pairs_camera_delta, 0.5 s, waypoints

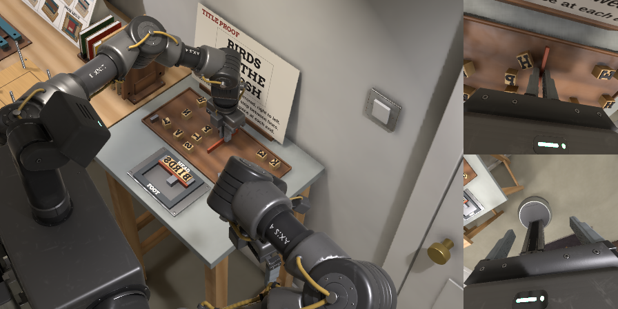R 39 186 1235, -1 61 79, 51 68 -52, 110. L -18 -55 1908, -1 62 79, 69 58 -44, 9. Camera 2347, 1 -61 -79

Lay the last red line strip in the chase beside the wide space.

R: position x=+0 y=+0 z=+0 rotation rx=+0.0 ry=+0.6 rz=+0.8 | L: position x=+1 y=-7 z=-10 rotation rx=+0.2 ry=-0.3 rz=-0.5 grip=-9
